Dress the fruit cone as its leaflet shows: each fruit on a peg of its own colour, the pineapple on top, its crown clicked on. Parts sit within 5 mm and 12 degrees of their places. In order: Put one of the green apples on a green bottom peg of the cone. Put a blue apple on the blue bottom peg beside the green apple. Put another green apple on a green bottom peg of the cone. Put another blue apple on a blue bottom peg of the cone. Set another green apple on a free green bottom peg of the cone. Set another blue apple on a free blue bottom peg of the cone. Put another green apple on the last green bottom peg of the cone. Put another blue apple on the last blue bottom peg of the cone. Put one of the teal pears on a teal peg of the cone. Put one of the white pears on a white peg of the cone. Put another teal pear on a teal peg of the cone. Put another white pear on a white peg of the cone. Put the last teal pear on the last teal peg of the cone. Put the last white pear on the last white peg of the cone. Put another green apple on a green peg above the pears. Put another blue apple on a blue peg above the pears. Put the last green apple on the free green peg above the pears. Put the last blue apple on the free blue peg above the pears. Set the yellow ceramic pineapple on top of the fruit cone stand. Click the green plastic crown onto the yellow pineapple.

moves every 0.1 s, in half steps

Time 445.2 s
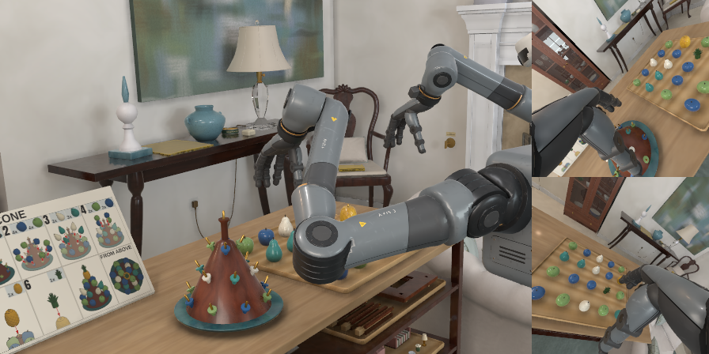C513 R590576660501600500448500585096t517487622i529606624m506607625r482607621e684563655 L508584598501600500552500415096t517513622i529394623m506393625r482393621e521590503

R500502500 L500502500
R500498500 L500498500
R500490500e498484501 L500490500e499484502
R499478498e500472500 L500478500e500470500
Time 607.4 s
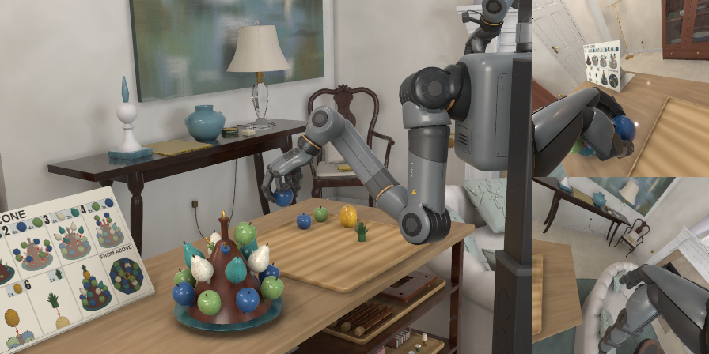C513 R655533725501600500495500600096t517487622i529606623m506607625r482607621e735520675 L507602644496597525595497530042t516485624i526426624m506425625r486457557e586608591

L458472403507506502500e495490456
L456472404505506503500e499498490
L456472404505506503500e501510545
L459474405507506502500e488508540
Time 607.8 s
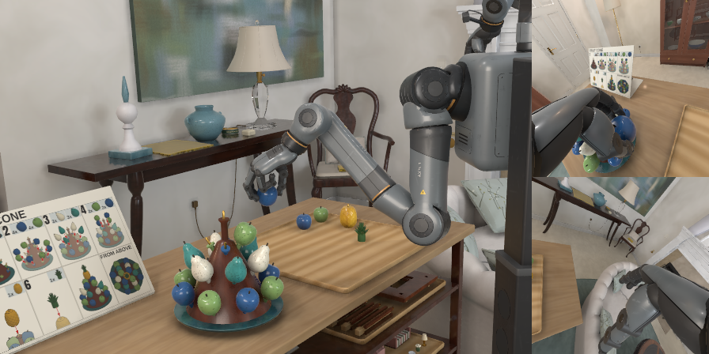C513 R655533724501600500495500600096t517487622i529606623m506607625r482607621e735520675 L497595623496595530597496525042t516485624i526426624m506425625r486457557e587608589

L459476407507506502500e468498496
L458474403505506503500
L457474400505506503500
L457472400507506504500
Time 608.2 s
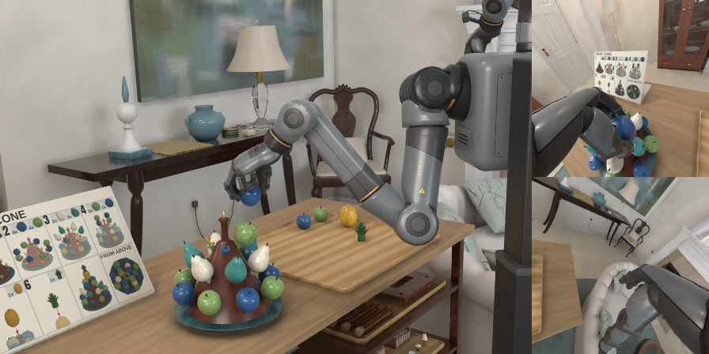C513 R655533724501600500495500600096t517487622i529606623m506607625r482607621e735520675 L487589602496594535598496519042t516485624i526426624m506425625r486457557e579606585

L456474402507506504500
L456484404507506502500
L457502408507508504500
L464540425509508504500
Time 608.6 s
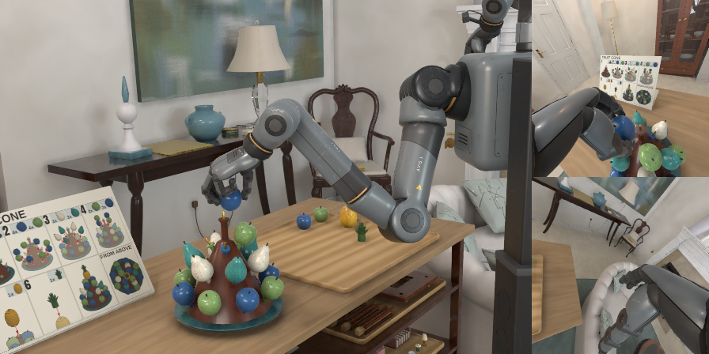C513 R655533725501600500495500600096t517487622i529606623m506607625r482607621e735520675 L477587582496591542599498513042t516485624i526426624m506425625r486457557e571602576

L474574447509508504500
L485574475507506504500
L495558495503504503500
L499534504
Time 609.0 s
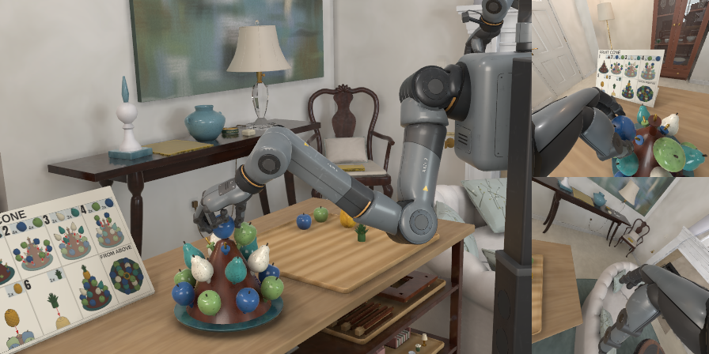C513 R655533725501600500495500600096t517487622i529606623m506607625r482607621e735520675 L474601577497589546600499509042t516485624i526426624m506425625r486457557e575603576

L501516504500500500500
hold
hold
hold
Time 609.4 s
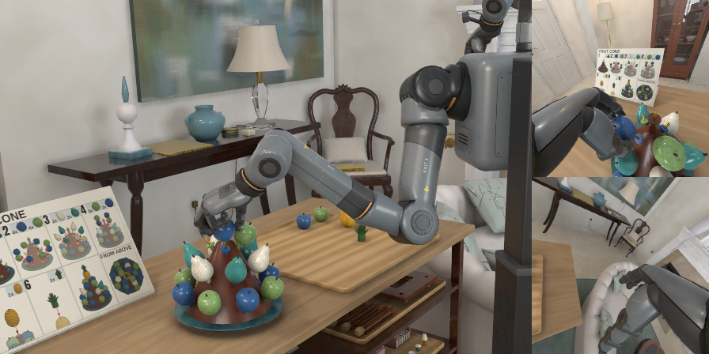C513 R655533724501600500496500600096t517487622i529606623m506607625r482607621e735520675 L474602577497589546600499509042t516485624i526426624m506425625r486457557e576603577

hold
L503514510
L502526516502500499500
L501530518
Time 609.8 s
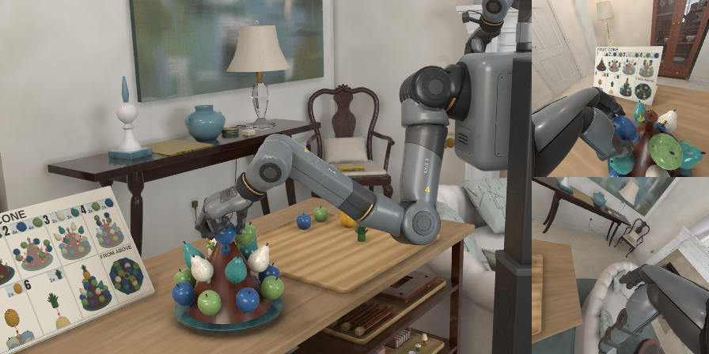C513 R655533725501600500496500600096t517487622i529606623m506607625r482607621e735520675 L475605580497588547600499509042t516485624i526426624m506425625r486457557e577604579

L500528515
L499526513
L499524511
L500514506
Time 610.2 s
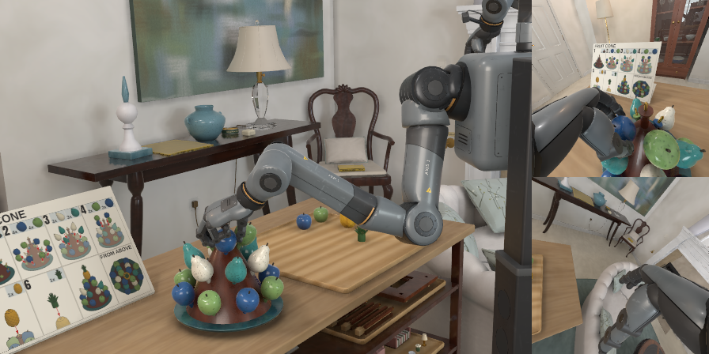C513 R655533725501600500495500600096t517487622i529606623m506607625r482607621e735520675 L475610582497588547600499508042t516485624i526426624m506425625r486457557e579605581

hold
hold
Lt501491499i500504499m500504499
L500502500501502502500t499500500i500501500m500501500
L500502500501504502500t500501500i500499500m500499500
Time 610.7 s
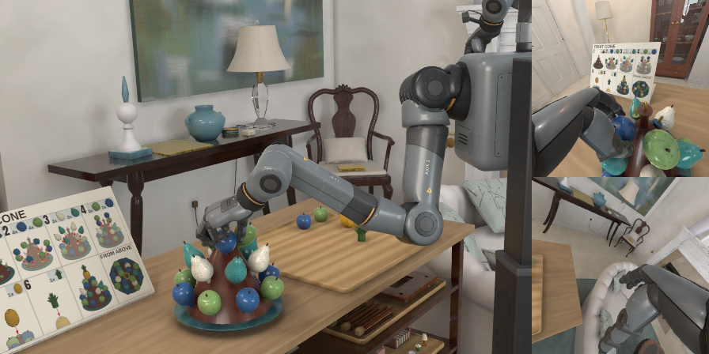C513 R655533725501600500495500600096t517487622i529606623m506607625r482607621e735520675 L475610583497588547600499508044t516486624i526426624m506425625r486457557e579605581

Lt500501500i500498500m500498500
L499500498499502502500t500501500i500497500m500498500
L499498498499502502500t500502500i500497500m500497500
L501494496t501507500i501491500m500491500r500501504
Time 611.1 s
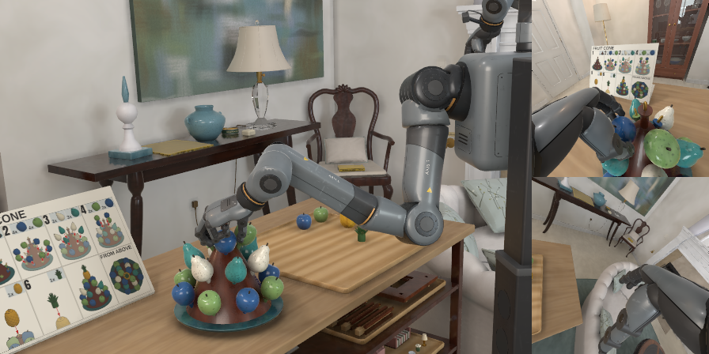C513 R655533725501600500495500600096t517487622i529606623m506607625r482607621e735520675 L475610582497588547600501506050t516488624i526422624m506421625r486457557e579605581

L502486491t501506500m500492500r500501505
L503476487501498498500t501503500r500501505
L502462483501496496500r500501505
L500436485498502499500i500499500r500501505
